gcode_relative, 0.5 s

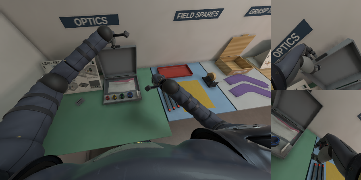R 479 -198 990, 22 0 -98, 98 0 22, 11, tips 15 28 124, 15 66 125, 7 43 74, -10 40 66, -21 39 60. L 751 43 1147, 34 0 -94, -94 1 -34, 17, tips 15 -25 124, 16 -69 125, 6 -43 75, -10 -40 66, -22 -39 59. Base. Head -9 57. Camera 119 -11 1509, 54 -9 -84, -16 -99 0

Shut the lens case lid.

T1 G91 G1 X-38.4 Y-29.0 Z2.8 A0.0 B0.0 C0.0 S11.8
T2 G91 G1 X30.3 Y-6.7 Z-25.7 A0.0 B0.0 C0.0 S16.8
